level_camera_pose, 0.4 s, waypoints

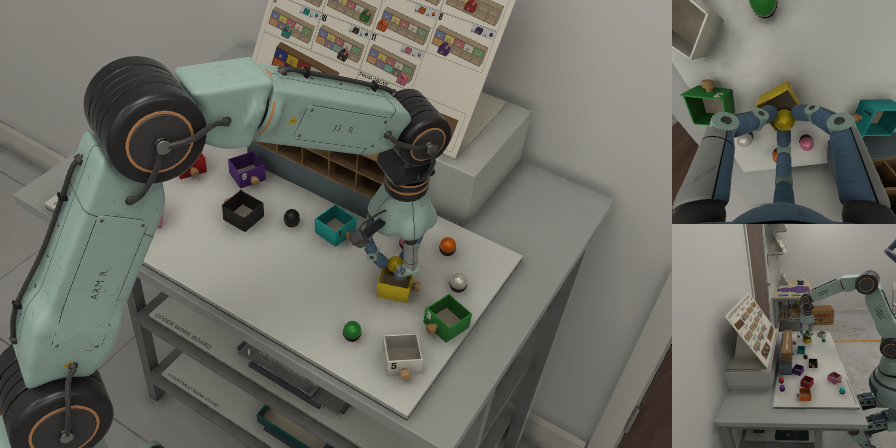R 115 864 806, 0 100 1, -27 -1 96, 21, tips 0 -18 146, 16 9 146, -16 9 146. Base. Camera 1732, 2 70 72, 100 -3 0
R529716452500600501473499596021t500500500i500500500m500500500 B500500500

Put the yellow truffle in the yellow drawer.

R530717451501600501473500596006t500507497i489494495m510495495
